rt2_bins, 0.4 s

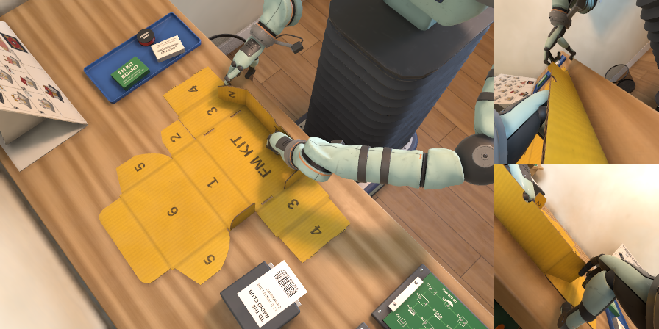R 432 -154 35, 37 -2 -93, 93 5 37, 35, tips 13 7 94, 13 71 94, 5 37 63. L 473 47 -3, 0 -8 -100, -4 100 -8, 0, tips 14 -32 87, 16 -47 88, 5 -36 61. Base. Camera 816 345 979, -25 -31 -92, -76 65 -1

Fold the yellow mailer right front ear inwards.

0 149 150 134 130 181 128 144 128 128 128 128 128 128 128 128 128 128 128 128 128 128 128 243 128 128 128 128 128 128 128 128 128 128 128 128
